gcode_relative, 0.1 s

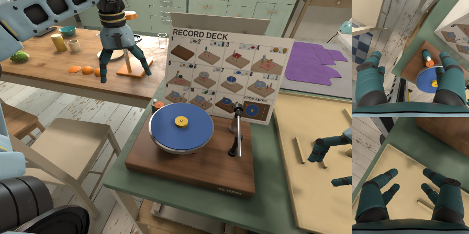R 481 -208 93, -33 29 -90, 71 71 -3, 49, tips 19 -33 131, 19 32 131, -19 32 131, -19 -32 131. L 469 380 211, 0 0 -100, 71 -71 0, 112, tips 19 66 131, 19 -66 131, -19 -66 131, -19 66 131. Base. Camera 127 37 490, 62 31 -72, 45 -89 0

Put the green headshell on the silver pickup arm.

T1 G91 G1 X-7.2 Y-28.7 Z-2.9 A2.6 B1.2 C-3.0 S48.1
